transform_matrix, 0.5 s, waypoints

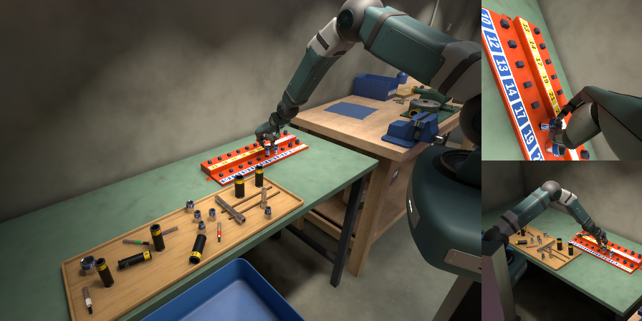R 634 -350 66, -4 -34 -94, 99 -11 -1, 11, tips 15 29 124, 16 65 125, 7 45 63. Base. Camera 239 556 554, 44 -75 -49, -87 -49 -3
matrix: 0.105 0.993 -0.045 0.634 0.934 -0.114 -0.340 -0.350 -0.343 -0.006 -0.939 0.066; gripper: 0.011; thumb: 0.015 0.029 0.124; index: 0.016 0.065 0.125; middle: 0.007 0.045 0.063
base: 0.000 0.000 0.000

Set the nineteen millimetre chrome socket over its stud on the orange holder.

matrix: 0.047 0.999 -0.027 0.635 0.917 -0.053 -0.395 -0.346 -0.396 -0.006 -0.918 0.065; gripper: 0.000; thumb: 0.015 0.037 0.122; index: 0.017 0.056 0.123
